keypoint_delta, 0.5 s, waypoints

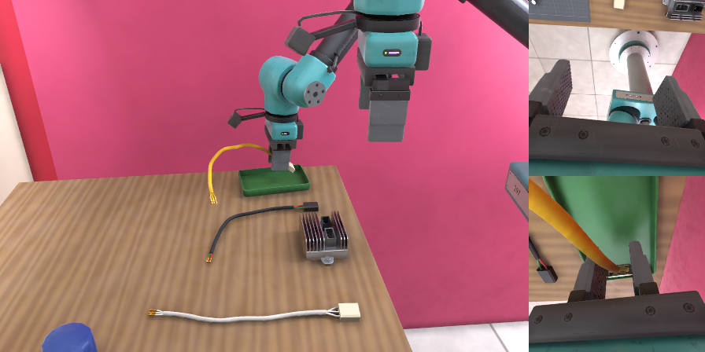R 16 493 998, -7 100 -1, -17 0 99, 29. L 133 221 567, 0 100 0, 7 0 100, 94. Camera 548, -1 47 88, 100 3 0

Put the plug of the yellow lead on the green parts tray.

R500513499499500504500500495
